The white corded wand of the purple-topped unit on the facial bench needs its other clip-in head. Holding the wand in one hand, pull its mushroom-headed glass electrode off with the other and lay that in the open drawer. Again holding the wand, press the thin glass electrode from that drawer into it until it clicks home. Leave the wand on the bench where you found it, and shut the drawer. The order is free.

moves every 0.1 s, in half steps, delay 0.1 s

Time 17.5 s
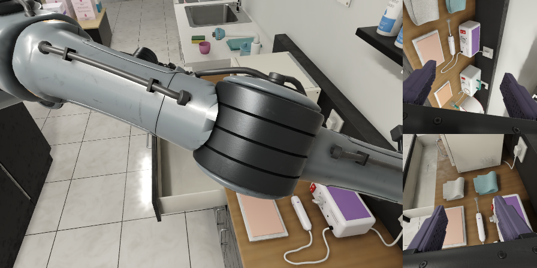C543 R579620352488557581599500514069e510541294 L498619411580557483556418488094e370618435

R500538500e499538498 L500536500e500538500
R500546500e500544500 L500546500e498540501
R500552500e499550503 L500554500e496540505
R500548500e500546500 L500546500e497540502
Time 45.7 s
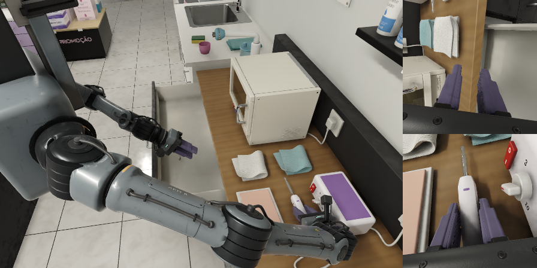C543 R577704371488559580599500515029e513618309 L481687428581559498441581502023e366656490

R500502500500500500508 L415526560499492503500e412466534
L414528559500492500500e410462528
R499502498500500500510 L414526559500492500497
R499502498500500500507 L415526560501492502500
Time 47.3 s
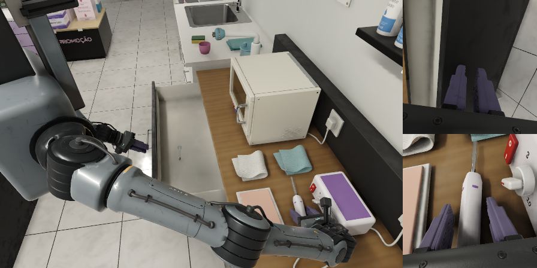C543 R577705371488559580599500514048e513618309 L425726468578561511439579492016e325636497

hold
hold
R501484497 L515500504
R502466492 L532500507
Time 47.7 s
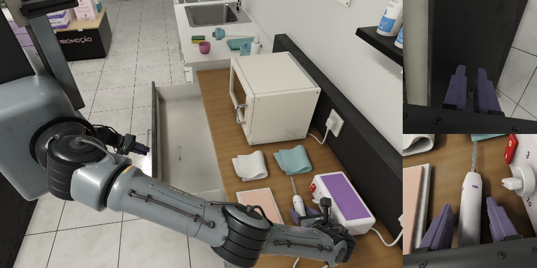C543 R577705371488559580599500514048e513619309 L425728468578562511439579492016e325637496

R506444484 L542500505
R501428477500502500510 L547500504
R488422472499508498500 L559500508499500498500
R475422466497516499526 L567500510
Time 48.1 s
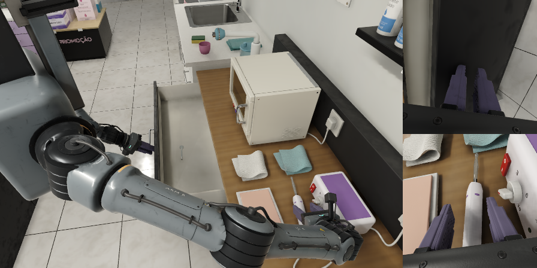C543 R576691367490559580599500513048e511605297 L435728470578562512439579492016e331641497

R456432465497524502500 L578500512499500496500
R443442466498528501533 L588500512501500494500e555530499
R441448467497528499500 L592500514501500494500e562530499
R449452472497526499510 L594500513501500494500e562528494
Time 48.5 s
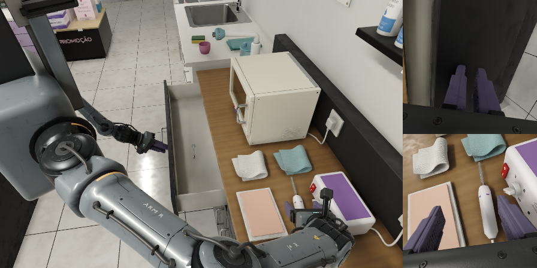C543 R566677360506561579600500493088e495597273 L453728473580559511442581492016e342647496

R464464479498518501500 L592500514501500494500e562528491
R477476487498512501500 L592500514501500494500e564526490
R489488495500506500500 L592500514501500494500e564524488
R499496498 L593498516501500494500e567520485
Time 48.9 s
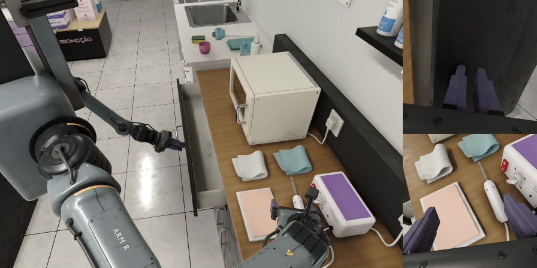C543 R558670356517562577598499479094e485599265 L473728475582556512445583492016e356653494

L592498514501500494500e568518482
L588498515e567514481
L571500512501498497500e558510482
L554500509501498497500
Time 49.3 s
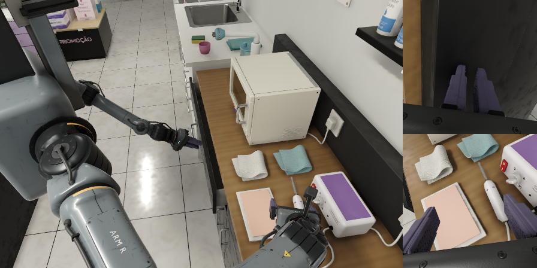C543 R558670355517562577598499479094e485599265 L491728478584553512447585493016e368656490

L538500506501500497500
L528500505
L523500506
L522500504
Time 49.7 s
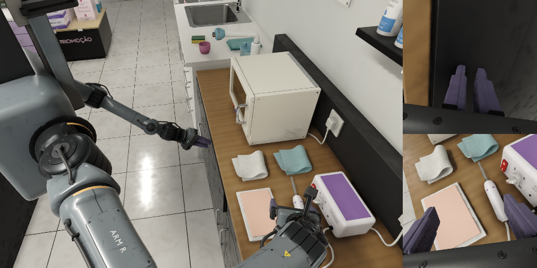C543 R558670355516562577598499479094e485599265 L500728479585552512449586493016e376657487

L514500503
hold
hold
L507500503
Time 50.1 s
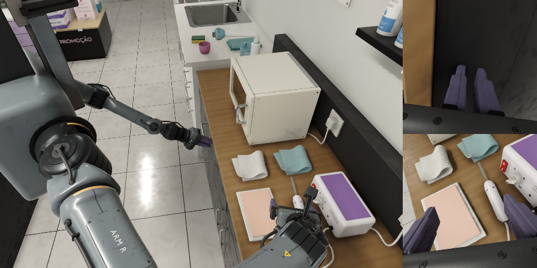C543 R558670355516562577598499480094e485599265 L503728480585551512449586493016e378657486

L509500503
L509500503
hold
hold
